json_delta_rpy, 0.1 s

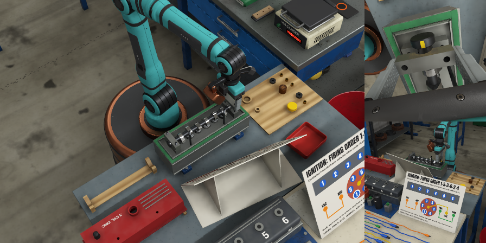R 520 56 166, 0 0 -100, 100 -5 0, 79. Camera 1324 -681 1553, -49 31 -81, 61 79 -7

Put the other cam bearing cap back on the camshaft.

{"arm": {"position": {"x": 0.0, "y": 0.0, "z": -2.4}, "grip": 0.63}}
